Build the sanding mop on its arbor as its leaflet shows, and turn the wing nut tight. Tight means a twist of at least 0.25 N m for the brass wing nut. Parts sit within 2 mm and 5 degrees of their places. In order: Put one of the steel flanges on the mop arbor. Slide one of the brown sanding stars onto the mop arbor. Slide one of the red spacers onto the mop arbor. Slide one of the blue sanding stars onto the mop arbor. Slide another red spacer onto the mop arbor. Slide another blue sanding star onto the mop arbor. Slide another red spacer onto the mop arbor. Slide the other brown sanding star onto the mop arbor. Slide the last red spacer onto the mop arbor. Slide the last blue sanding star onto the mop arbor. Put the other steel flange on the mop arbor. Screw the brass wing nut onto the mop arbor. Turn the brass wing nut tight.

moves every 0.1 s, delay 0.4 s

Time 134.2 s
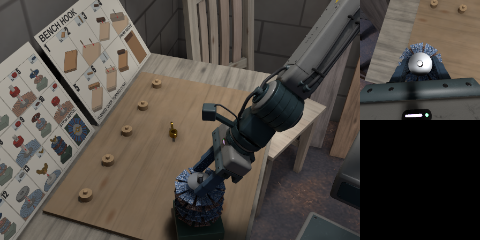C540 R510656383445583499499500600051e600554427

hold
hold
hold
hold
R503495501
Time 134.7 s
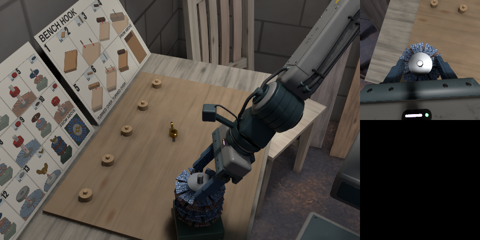C540 R510656383445583499499500600068e599554426

R506488501
R510479505500502499500
R511474511500505498500
R505482523500510496500
R497494532500514494472
R491502536499516493500
R491504536498516493500
R492503536498516493500
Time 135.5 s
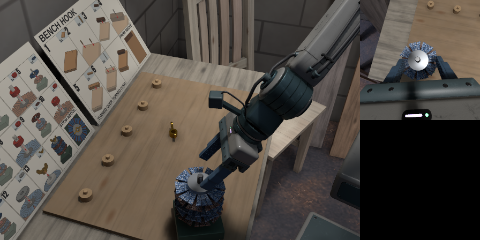C540 R514648385446584501503500600068e605551429

R492503536498517493500
R491504536498517494500
R492504536498516494500
R492503535497516494500
R491503535496516494500
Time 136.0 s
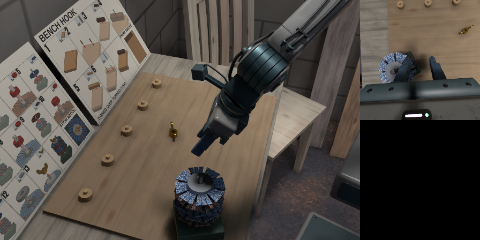C540 R511647403459590513530501595040e602552434

R491504535496516495500
R492505534496516495500
R492505533496516495500
R492507532495516495500
R492509531495516496500
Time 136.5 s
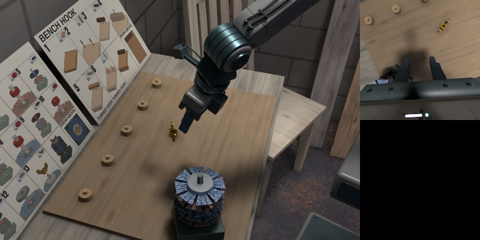C540 R506649422474595518557500582040e596555440

R493510530495516496500
R493512528494516496500
R493516526494517497500
R493520525494517497500
R494524521494516498500
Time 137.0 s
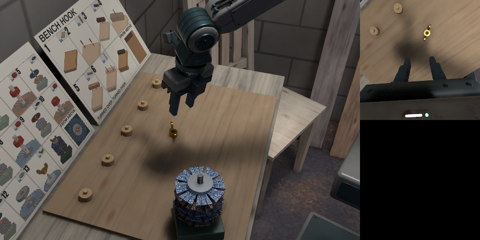C540 R502653439488598515579500561040e589561447

R496527516494514498500
R497528510495512499500
R498523506496509499500
R500516502498505500500
R501508501499502500500
